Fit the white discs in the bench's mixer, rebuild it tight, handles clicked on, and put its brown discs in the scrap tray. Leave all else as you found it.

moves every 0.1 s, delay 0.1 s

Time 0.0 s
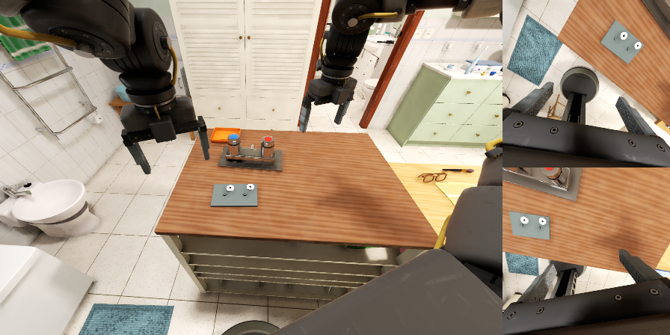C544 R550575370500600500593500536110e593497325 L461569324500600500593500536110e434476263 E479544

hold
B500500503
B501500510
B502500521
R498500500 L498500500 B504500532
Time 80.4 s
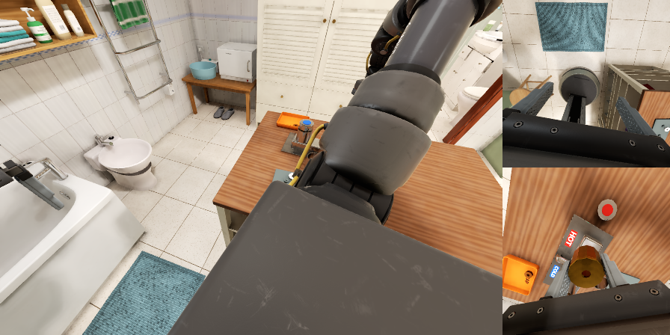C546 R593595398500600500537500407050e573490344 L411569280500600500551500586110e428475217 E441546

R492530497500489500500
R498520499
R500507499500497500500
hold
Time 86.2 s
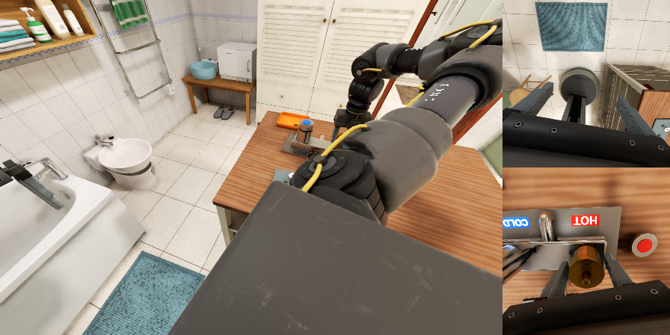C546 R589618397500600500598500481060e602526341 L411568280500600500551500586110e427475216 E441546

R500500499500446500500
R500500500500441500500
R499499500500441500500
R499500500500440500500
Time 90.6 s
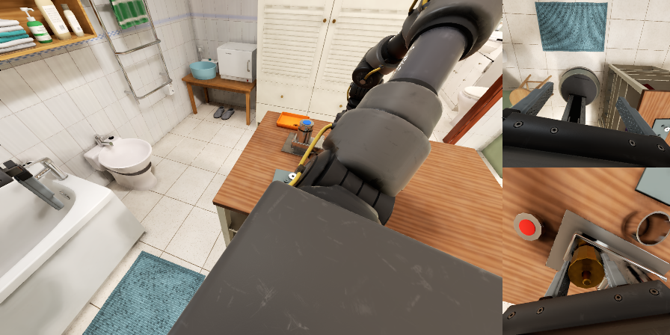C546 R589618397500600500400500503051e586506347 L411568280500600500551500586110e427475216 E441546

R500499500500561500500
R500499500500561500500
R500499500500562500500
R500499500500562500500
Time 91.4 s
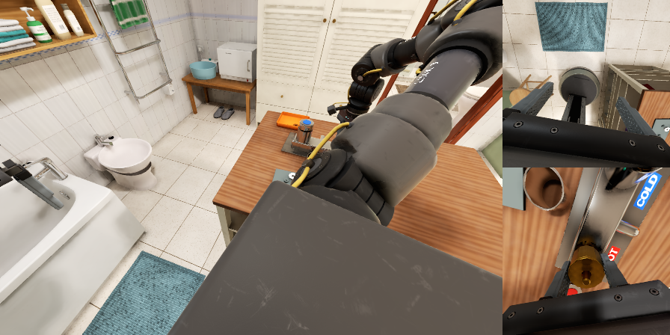C546 R589618397500600500502500600051e596515343 L411568280500600500551500586110e427475216 E441546

R500499500500562500500
R500499500500561500500
R500499500500562500500
R500499500500561500500
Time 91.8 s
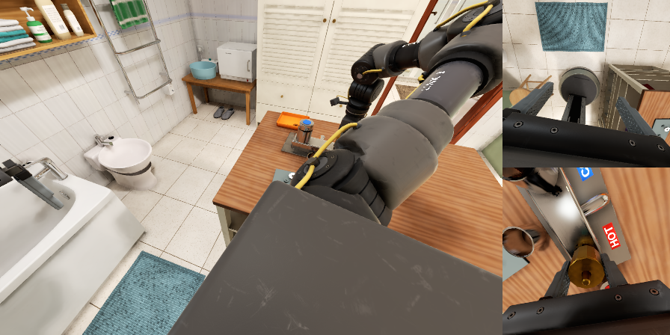C546 R589618397500600500576500565051e599520342 L411568280500600500551500586110e427475216 E441546

R500499500500562500500
R500499500500561500500
R500499500500561500500
R500499500500553500500
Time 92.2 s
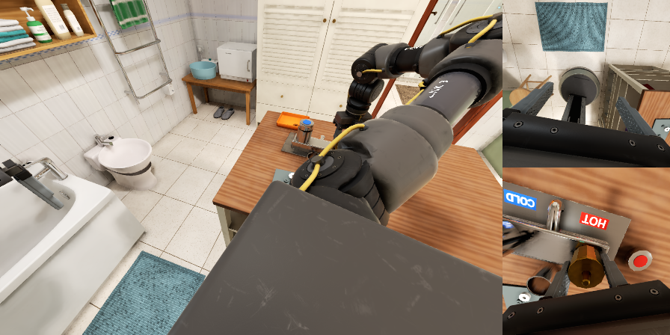C546 R589618397500600500599500487051e602525341 L411568280500600500551500586110e427475216 E441546

R500499500500532500500
hold
hold
hold
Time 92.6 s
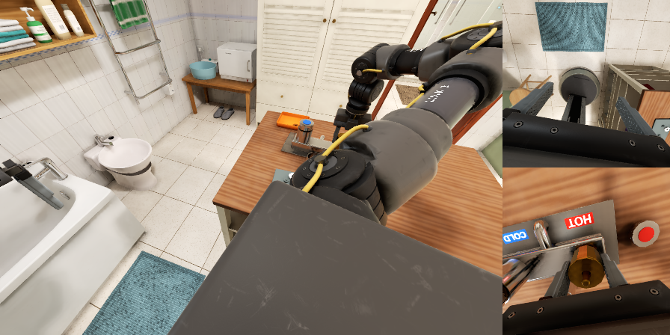C546 R589618397500600500592500460051e603527341 L411568280500600500551500586110e427475216 E441546

R500499500500500500510
R500499500500500500509
hold
hold
R500500499500492500500
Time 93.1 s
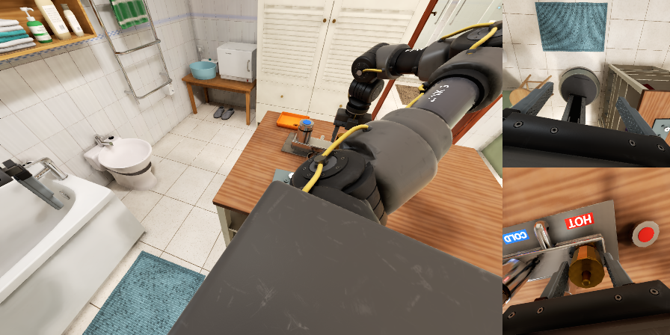C546 R589618397500600500592500460060e603527341 L411568280500600500551500586110e427475216 E441546

R500500499500472500500
R500499499500454500500e497493501
R499499500500446500500
R499499500500444500500
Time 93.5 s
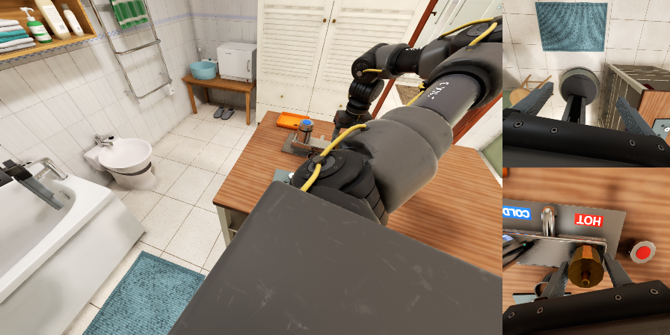C546 R589618397500600500599500510060e602525341 L411569280500600500551500586110e427475216 E441546

R500500500500444500500
R500500500500444500500
R500500499500445500500
R500500499500444500500
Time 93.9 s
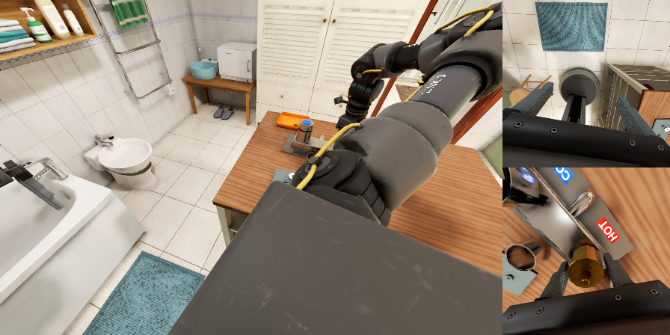C546 R589618397500600500565500576060e599520342 L411569280500600500551500586110e427475216 E441546

R500500500500444500500
R500499500500443500500
R500499500500444500500
R500499500500444500500
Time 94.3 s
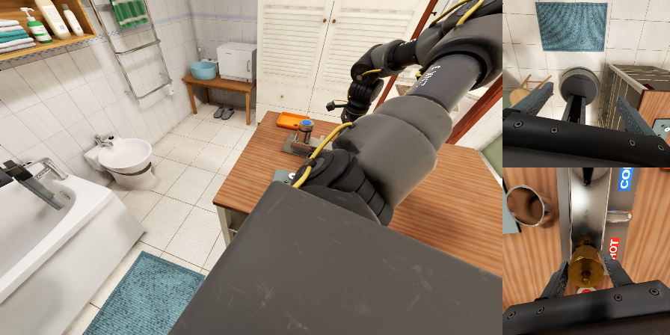C546 R589618397500600500495500600060e595515344 L411569280500600500551500586110e427475216 E441546

R500500500500444500500
R500500499500445500500
R500500499500444500500
R500500500500444500500
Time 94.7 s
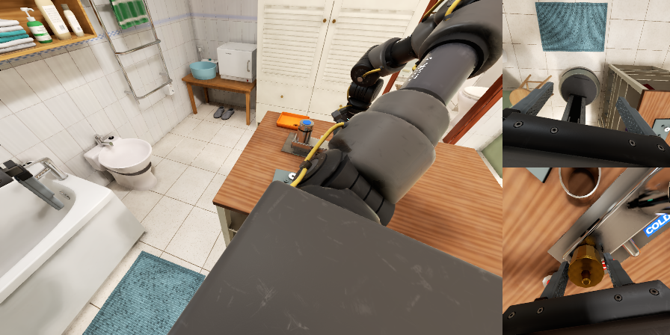C546 R589618397500600500427500568060e591510345 L411569280500600500551500586110e427475216 E441546

R500499500500444500500
R500499500500444501500
R500499500500444501500
R500500500500445500500
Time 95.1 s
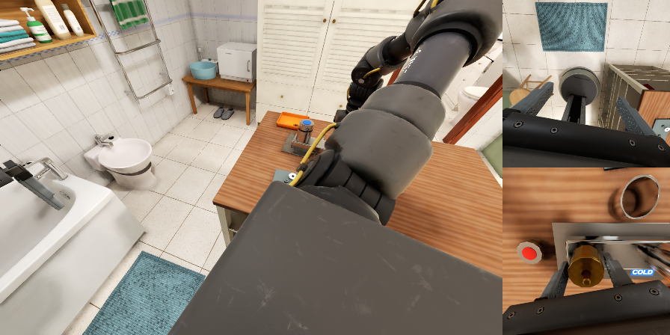C546 R589618397500600500400500499060e586506347 L411569280500600500551500586110e427475216 E441546

R500500499500444500500
R499500499500452500500
R500500499500471500500
R500500500
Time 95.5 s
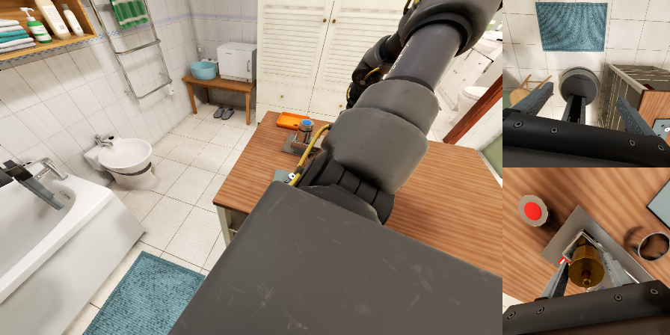C546 R589618397501600500419500441060e581504350 L411569280500600500551500586110e427475216 E441546

hold
hold
R500500500500500501460
R500499499500500501460
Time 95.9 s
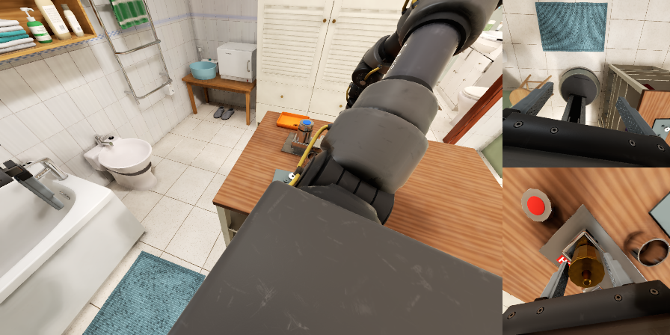C546 R589618397500600500420500440060e581504350 L411569280500600500551500586110e427475216 E441546

R500499499500500500460
R500499499500500500460
R500499500500502500490
R500500500500519500490e508504496
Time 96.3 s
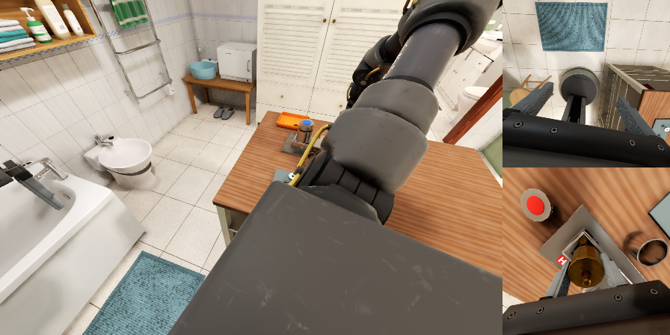C546 R589618397500600500420500441050e581504349 L411569280500600500551500586110e427475216 E441546

R500500500500541500490
R500500500500557500500
R500500500500561500500
R500500500500561500500
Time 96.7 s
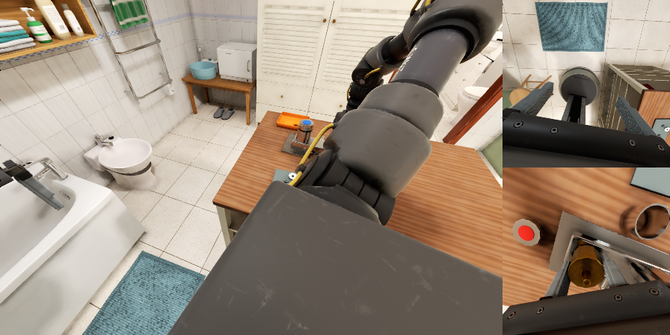C546 R589618397500600500400500503050e586507347 L411568280500600500551500586110e427475216 E441546

R500500500500561499500
R500500500500561499500
R500500500500562499500
R500500500500562500500
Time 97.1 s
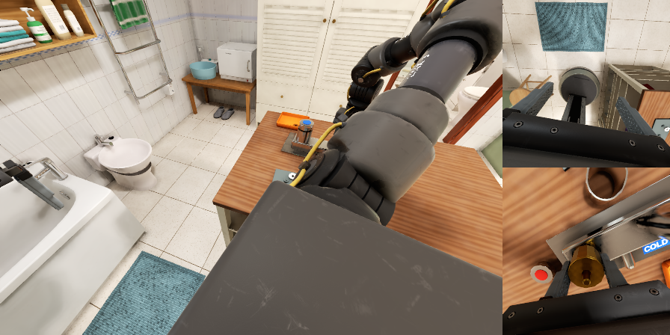C546 R589618397500600500434500576050e592511345 L411568280500600500551500586110e427475216 E441546

R500499500500562500500
R500499500500561500500
R500499500500562500500
R500499500500561500500
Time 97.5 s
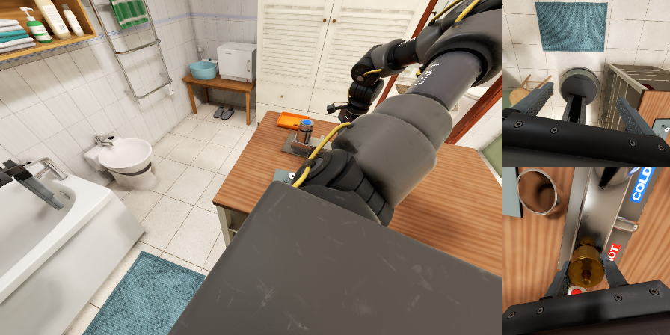C546 R589618397500600500512500599050e596516343 L411568280500600500551500586110e427475216 E441546

R500499500500561500500
R500499500500562500500
R500499500500562500500
R500499500500562500500
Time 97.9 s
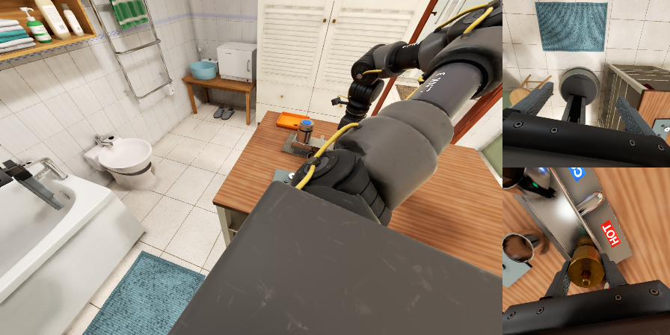C546 R589618397500600500587500548050e600521342 L411568280500600500551500586110e427475216 E441546

R500499500500561500500
R500499500500561500500
R500499500500560500500
R500499500500543500500
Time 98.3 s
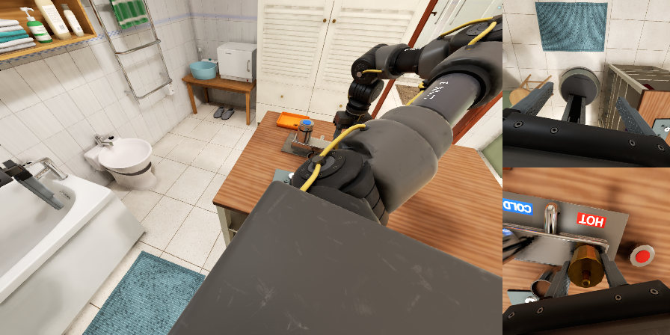C546 R589618397500600500595500470050e602526341 L411568280500600500551500586110e427475216 E441546

R500499500500521500500
hold
hold
R500499500500500500510
hold
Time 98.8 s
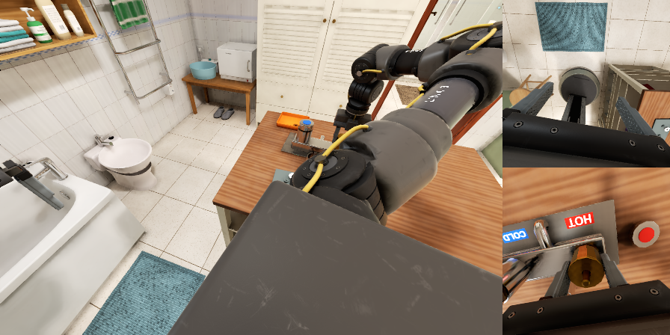C546 R589618397500600500592500461050e603527341 L411568280500600500551500586110e427475216 E441546

hold
hold
R500500500500498500500
R500500500500483500500e500500500
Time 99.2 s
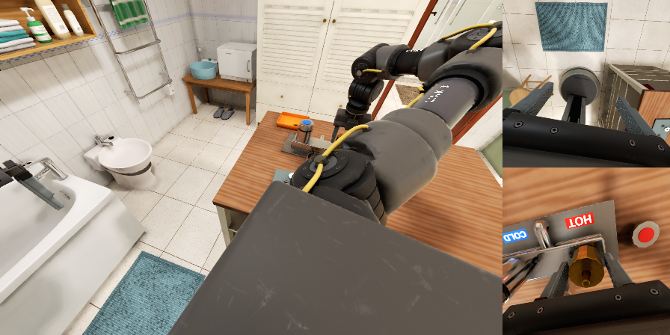C546 R589618397500600500592500461060e603527341 L411569280500600500551500586110e427475216 E441546

R500500499500463500500
R500500499500448500500
R500499499500445500500
R499499500500444500500
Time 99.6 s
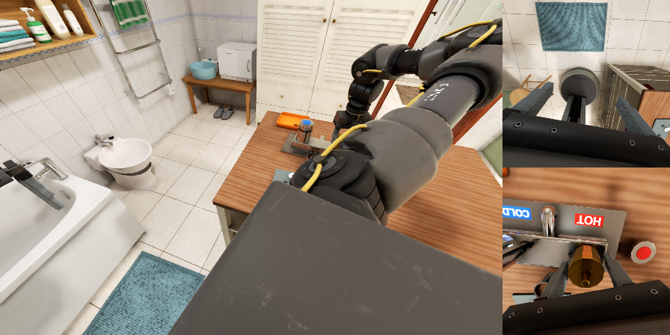C546 R589618397500600500599500511060e601524341 L411569280500600500551500586110e427475216 E441546

R499499500500444500500
R500500500500443500500
R500500499500444500500
R500500499500444500500
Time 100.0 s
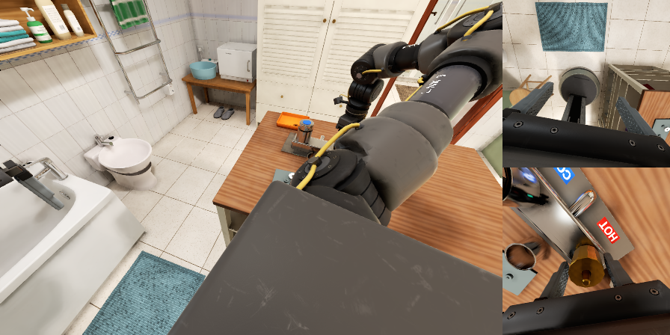C546 R589618397500600500564500577060e599519342 L411569280500600500551500586110e427475216 E441546

R500500500500444500500
R500500500500444500500
R500499500500444500500
R500499500500444500500
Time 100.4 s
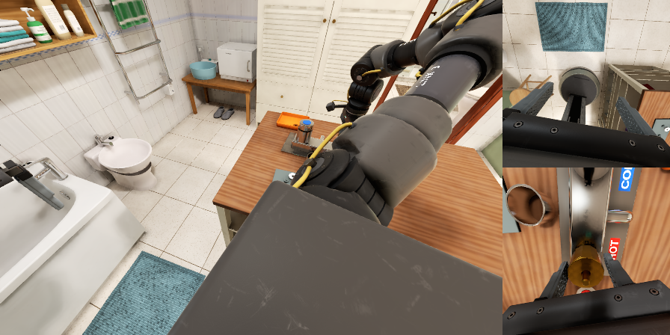C546 R589618397500600500494500600060e595514344 L411569280500600500551500586110e427475216 E441546

R500499500500444500500
R500500499500444500500
R500500499500444500500
R500500500500444501500
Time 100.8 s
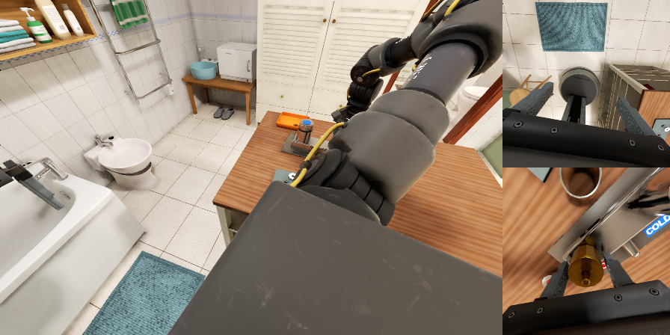C546 R589618397500600500427500568060e590510346 L411569280500600500551500586110e427475216 E441546

R500500500500444501500
R500500500500443500500
R500499500501444500500e490493504
R500499500500444500500
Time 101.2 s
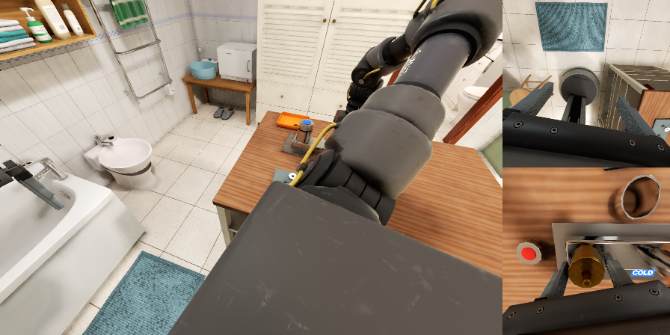C546 R589618397500600500400500498060e585506348 L411568280500600500551500586110e427475216 E441546

R500499499500446500500
R500500499500461500500
hold
R500500500500496501500
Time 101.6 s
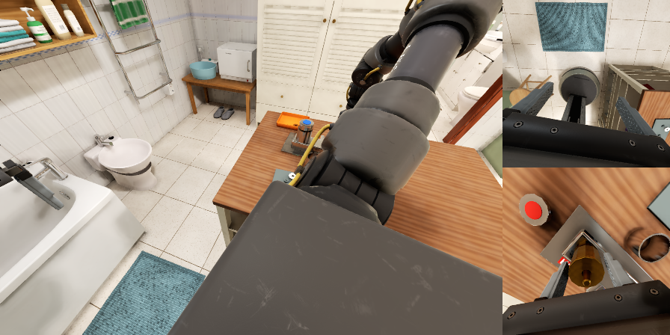C546 R589618397500600500420500440060e582504349 L411568280500600500551500586110e427475216 E441546

hold
hold
R500500500500500500460
R499500500500500500460
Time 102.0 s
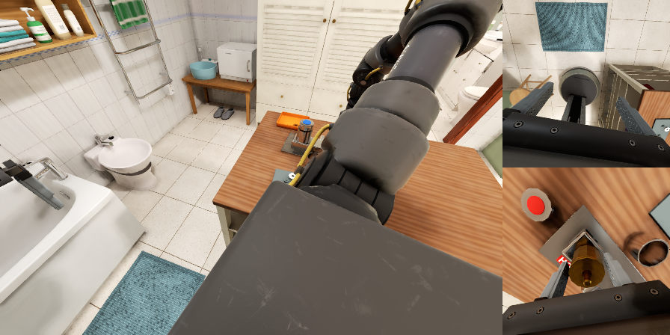C546 R589618397500600500420500440060e582504349 L411568280500600500551500586110e427475216 E441546

R499500500500500500460
R500500499500500500460
R500500499500500500490
R500500499500500500490
